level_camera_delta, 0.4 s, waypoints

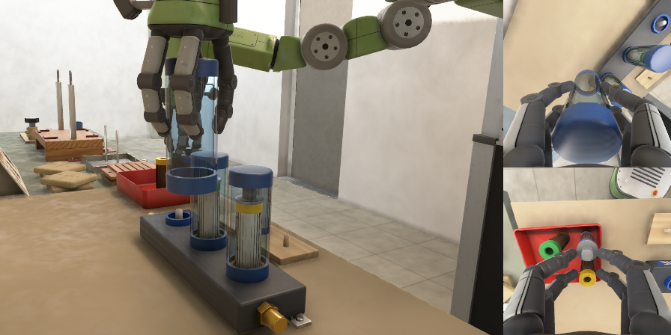R -153 174 1011, 0 100 0, 53 0 -85, 29, tips 19 -22 146, 18 23 147, -18 22 147, -18 -22 147. L -63 55 483, 0 100 0, 37 0 93, 36, tips 18 26 145, 18 -26 145, -18 -26 146, -18 27 145. Base. Camera 300, 1 21 98, 100 -3 0

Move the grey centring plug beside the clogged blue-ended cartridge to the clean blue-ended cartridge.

R500502498500500500483t500508500i500490500m500491500r500509500 L500500500499501501485t499462481i504554461m504554464r504446462 B500500500
